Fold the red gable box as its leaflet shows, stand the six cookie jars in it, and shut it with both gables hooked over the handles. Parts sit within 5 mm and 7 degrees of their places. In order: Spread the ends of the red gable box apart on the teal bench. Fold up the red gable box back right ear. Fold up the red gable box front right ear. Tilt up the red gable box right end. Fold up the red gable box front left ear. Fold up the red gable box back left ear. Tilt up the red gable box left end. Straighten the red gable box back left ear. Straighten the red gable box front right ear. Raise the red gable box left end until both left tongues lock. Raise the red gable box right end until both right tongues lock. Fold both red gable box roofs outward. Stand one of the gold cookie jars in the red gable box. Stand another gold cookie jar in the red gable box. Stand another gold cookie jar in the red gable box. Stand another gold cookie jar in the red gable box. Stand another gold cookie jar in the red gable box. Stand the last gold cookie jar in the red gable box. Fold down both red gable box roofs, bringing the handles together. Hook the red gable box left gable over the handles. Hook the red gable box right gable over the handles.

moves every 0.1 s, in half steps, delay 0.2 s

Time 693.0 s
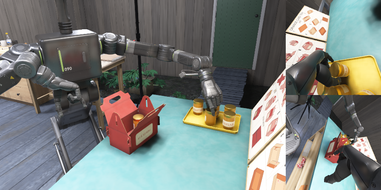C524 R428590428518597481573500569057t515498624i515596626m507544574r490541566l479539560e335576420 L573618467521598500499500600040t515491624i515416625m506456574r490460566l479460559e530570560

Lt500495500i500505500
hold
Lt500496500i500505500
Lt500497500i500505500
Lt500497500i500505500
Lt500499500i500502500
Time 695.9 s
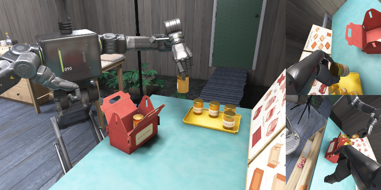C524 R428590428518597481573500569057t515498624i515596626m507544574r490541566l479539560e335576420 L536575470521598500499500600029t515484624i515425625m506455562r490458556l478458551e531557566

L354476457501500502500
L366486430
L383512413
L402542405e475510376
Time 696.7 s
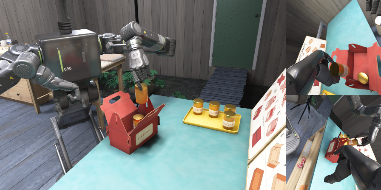C524 R427590428518597481573500569057t515498624i515596626m507544574r490541566l479539560e335576420 L492579447521598501499499600029t515484624i515425625m506455562r490458556l478458551e528556531

hold
hold
hold
L501498502
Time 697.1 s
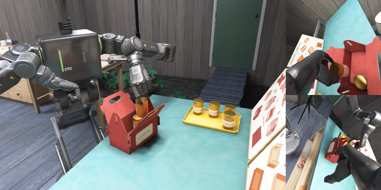C524 R427590428518597481573500569057t515498624i515596626m507544574r490541566l479539560e335576420 L493591445521598500499500600029t515484624i515425625m506455562r490458556l478458551e528563531

hold
L503498503
L503498503
hold
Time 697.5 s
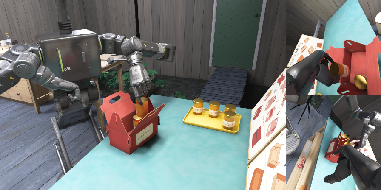C524 R427590428518597481573500569057t515498624i515596626m507544574r490541566l479539560e335576420 L493591445521598500499500600029t515484624i515425625m506455562r490458556l478458551e528563531

L501498502
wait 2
L498538501
L499576502
L507598510500502500500
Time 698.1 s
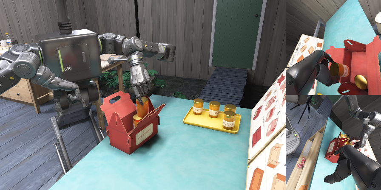C524 R427590428518597481573500569057t515498624i515596626m507544574r490541566l479539560e335576420 L493591445521598500499500600029t515484624i515425625m506455562r490458556l478458551e528563532

L516586518500506500500
L519570522
L514556521500504500500
L511542516
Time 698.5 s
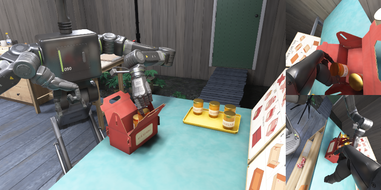C524 R427590428518597481573500569057t515498624i515596626m507544574r490541566l479539560e335576420 L495606447521598500500500600029t515484624i515425625m506455562r490458556l478458551e528571536

L508534512498496499500
L507524509498492499500
L505516509500490500500
L504512507500492500500
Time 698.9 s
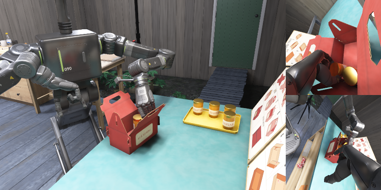C524 R427590428518597481573500569057t515498624i515596626m507544574r490541566l479539560e335576420 L497616450521598500501500600029t515484624i515425625m506455562r490458556l478458551e528574542

L501508504
L501504502
hold
hold
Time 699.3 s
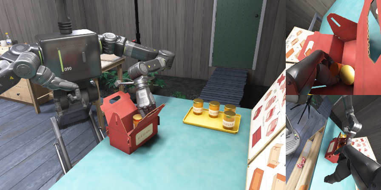C524 R427590428518597481573500569057t515498624i515596626m507544574r490541566l479539560e335576420 L498619451521598500496500600029t515484624i515425625m506455562r490458556l478458551e527576543

L501502502t501490499i501510499r500499500
Lt500497500i500503500r500499500
L499500504t500501500i500499500r500501500
Lt500501500i500499500r500501500
Lt500502500i500498500
Lt500503500i500498500
R499498502 Lt500504500i500497500
Lt500504500
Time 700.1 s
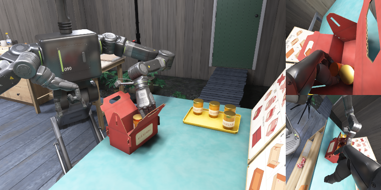C524 R427590428518597481573500569057t515498624i515596626m507544574r490541566l479539560e335576420 L498619451521598500496500600032t514486624i515422625m506455562r490458556l478458551e527576543

Li500497500
hold
L500498500t500502500
hold
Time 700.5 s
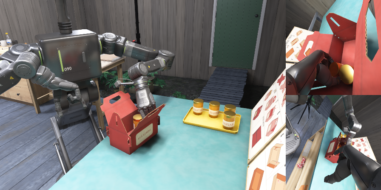C524 R427590428518597481573500569057t515498624i515596626m507544574r490541566l479539560e335576420 L498619451521598500496500600036t515489624i515421625m506455562r490458556l478458551e527576543

hold
L499498502i500498499
L499496502
L499486502t500500499e504488499
L498466501i500498500
L491424490500504500500
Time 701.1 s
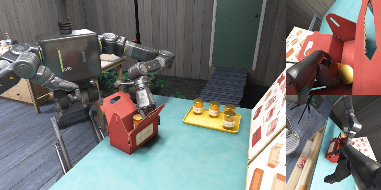C524 R427590428518597481573500569057t515498624i515596626m507544574r490541566l479539560e335576420 L498619451521598500496500600038t515490624i515420625m506455562r490458556l478458551e527576543

L479382479501508502500
L469354478500506506500t500498501i500500501m500501503r500501502l500501501
L471354492501498512500i500501501m500501507r500503503l501502505
L507382538500492521500m500502507r500501506l500501503e514448525
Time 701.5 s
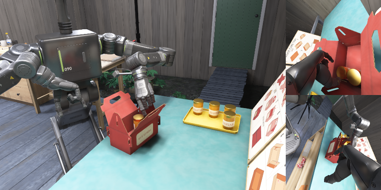C524 R427590428518597481573500569057t515498624i515596626m507544574r490541566l479539560e335576420 L497607449521598500498500600039t515490623i515418625m506455562r490458556l478458551e528571540

L553420583499490527500i500501500m500500506l501502503
L593460613499492532500m500500505r500500503l501502503
L611484618499492532500r500500502
L624504606499492532500m500500502r500500502l500500502
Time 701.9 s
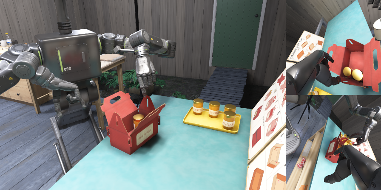C524 R427590428518597481573500569057t515498624i515596626m507544574r490541566l479539560e335576420 L499584456507600500495500600035t515488624i515419626m506457571r490460562l479461556e530561542

L632514591498492530500m500500501r500500502
L636524575498492530500r500500502l500500501
L639532564496492530500l500500502
L641538557496492530500
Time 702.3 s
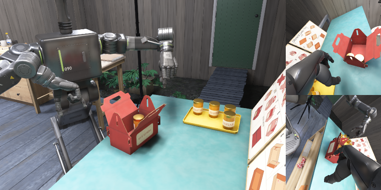C524 R427590429518597481573500569057t515498624i515596626m507544574r490541566l479539560e335576420 L518584474489599498491500600035t515488624i515419626m506457574r490460564l479461558e530559573

L646544552496492530500
L641552549496494530500
L631564543498494528500e511526457
L602590535498494521500e510532454
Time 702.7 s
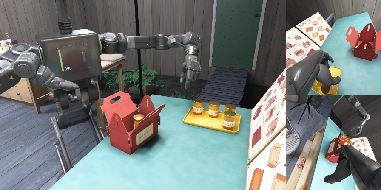C524 R427590429518597481573500569057t515498624i515596626m507544574r490541566l479539560e335576420 L544591485469595495485501599035t515488624i515419626m506457574r490460566l478461560e527558582

L569608522499496513500e504538457
L531584512e501530475
L510538505
hold
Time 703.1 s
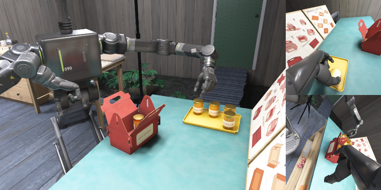C524 R428590428518597481573500569057t515498624i515596626m507544574r490541566l479539560e335576420 L565610493454589491482500598035t515488624i515419626m506457574r490460566l478461560e529564574

hold
L498496501500498500500
hold
hold
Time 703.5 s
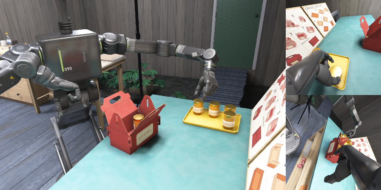C524 R427590428518597481573500569057t515498624i515596626m507544574r490541566l479539560e335576420 L566612493455589492482500598035t515488624i515419626m506457574r490460566l478461560e529566573

L499512502t500503500i500497500
L499526502
L499534502
L498530501i500499500
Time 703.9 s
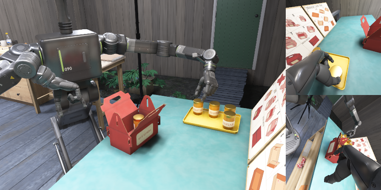C524 R428590428518597481573500569057t515498624i515596626m507544574r490541566l479539560e335576420 L566613493455589491481500598037t515489624i515417626m506457574r490460566l478461560e529566573

L498518501
hold
L498498501
hold
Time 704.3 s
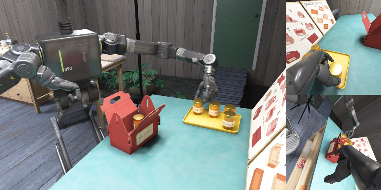C524 R428590428518597481573500569057t515498624i515596626m507544574r490541566l479539560e335576420 L566619493454589491481500598040t515491624i515416626m506457574r490460566l478461560e528568572

hold
hold
hold
L494496500
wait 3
Lt500498500i500502500
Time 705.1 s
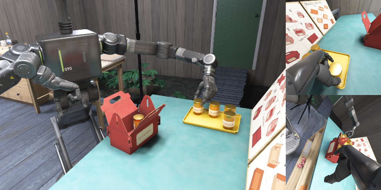C524 R428590428518597481573500569057t515498624i515596626m507544574r490541566l479539560e335576420 L566619493455589491481500598040t515491624i515416626m506457574r490460566l478461560e528568572

Lt500495500i500504500
Li500505500
Lt500496500i500505500
Lt500497500i500505500
Lt500497500i500505500
Lt500496500i500501500
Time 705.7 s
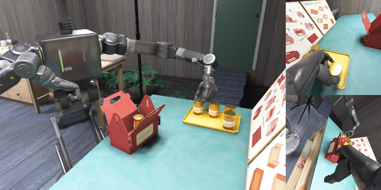C524 R428590428518597481573500569057t515498624i515596626m507544574r490541566l479539560e335576420 L566619493455589491481500598031t515486624i515422626m506457574r490460566l478461560e528568572

Lt501497500i501504500l501500499
Lt501492499i501509499m500500498r500499498l501499498
Lt501488498i501514497m500500497r500500497l501500497
Lt501488498m500500497r500500497l501500497
Lt501486498i502514498m500500497r500500497l501500497
Lt501485498i502513498m500500497r500500497
Lm500500497r500500497l500500498
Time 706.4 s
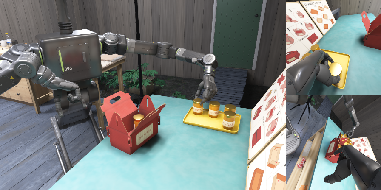C524 R428590428518597481573500569057t515498624i515596626m507544574r490541566l479539560e335576420 L566619493455589491481500598029t515485624i515425625m506457571r490460563l479461557e528568572

hold
Lm500500497r500499497l500500498
L498488501
L498470501m500500497l500499498
L496436499
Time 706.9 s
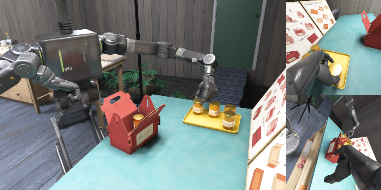C524 R428590428518597481573500569057t515498624i515596626m507544574r490541566l479539560e335576420 L566619493455589491481500598029t515485624i516425625m506457566r490460558l479461553e528568572

L496394499m500499498r499499499l500499499
L484364494500502500500
L461360486
L427374477500504500500m500499499r500499499l500499499
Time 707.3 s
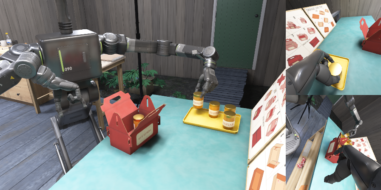C524 R428590428518597481573500569057t515498624i515596626m507544574r490541566l479539560e335576420 L566605493455589491481500598029t515484624i516425625m506456564r490459557l478460552e529565574

L399396469500506500500e495470526
L381418461500506500500e497474520
L371434456500508500500
L368446453501506502500
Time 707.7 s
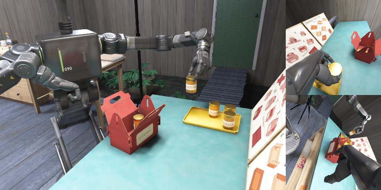C524 R428590428518597481573500569057t515498624i515596626m507544574r490541566l479539560e335576420 L552583488455589493484500599030t515484624i516425625m506455563r490458556l478459551e528559577

L368452446499508502500
L366458439499506502500
L371464433498506501500
L371472427500506500500e513504423
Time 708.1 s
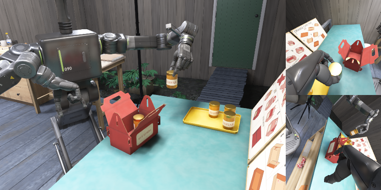C524 R427590429518597481573500569057t515498624i515596626m507544574r490541566l479539560e335576420 L527574479454589495488500599030t515484624i516425625m506455563r490458556l478459551e529557577

L374482418500506500500e511504409
L380494408500506500500e507504394
L386506402498506501500
L393524404500506500500
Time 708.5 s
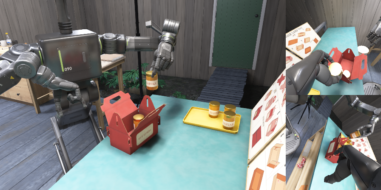C524 R427590428518597481573500569057t515498624i515596626m507544574r490541566l479539560e335576420 L506569466454589497492500600030t515484624i516425625m506455563r490458556l478459551e531558563

L401546408
L413574421500504500500
L431604441498504501500
L454602463e485546471
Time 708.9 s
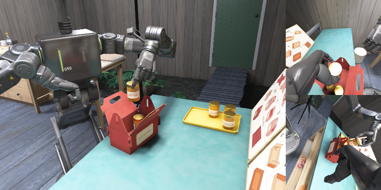C524 R427590428518597481573500569057t515498624i515596626m507544574r490541566l479539560e335576420 L486574447454589499495499600030t515484624i516425625m506455563r490458556l478459551e530561542

L479566483e493528490
L495522497e498508499
hold
hold
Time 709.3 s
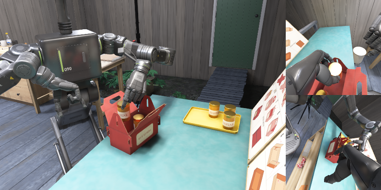C524 R427590428518597481573500569057t515498624i515596626m507544574r490541566l479539560e335576420 L476591438454589499498500600030t515484624i516425625m506455563r490458556l478459551e527568534

hold
hold
hold
L502498501
hold
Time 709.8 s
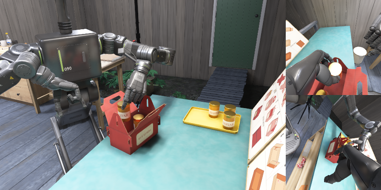C524 R427590428518597481573500569057t515498624i515596626m507544574r490541566l479539560e335576420 L476591438454589499497500600030t515484624i516425625m506455563r490458556l478459551e527569534

hold
hold
L499536502t503486498r500499500
L498574501
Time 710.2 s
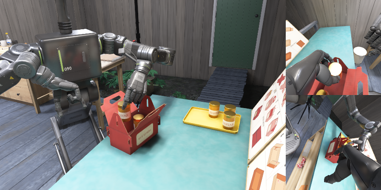C524 R427590428518597481573500569057t515498624i515596626m507544574r490541566l479539560e335576420 L477591438454589499497500600030t515484624i516425625m506455563r490458556l478459551e527569534

L493596498500502500500
L487586491500504500500
L483570490
L483554492500502500500t500486498
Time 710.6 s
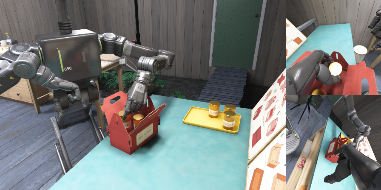C524 R427590428518597481573500569057t515498624i515596626m507544574r490541566l479539560e335576420 L476602438454589499498500600030t516484624i516425625m506455563r490457556l478459551e526574535

L484540494
L485534498500502500500
L483526499e496508493
L482518501500504500500
